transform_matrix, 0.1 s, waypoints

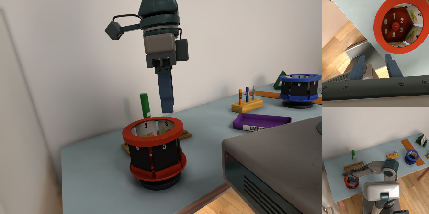R 226 295 222, 0 1 -100, 95 -33 0, 42. Camera -104 379 311, 94 -20 -27, -24 -96 -12
matrix: 0.326 0.945 0.001 0.226 0.945 -0.326 0.014 0.295 0.014 -0.003 -1.000 0.222; gripper: 0.042

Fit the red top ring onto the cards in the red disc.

done
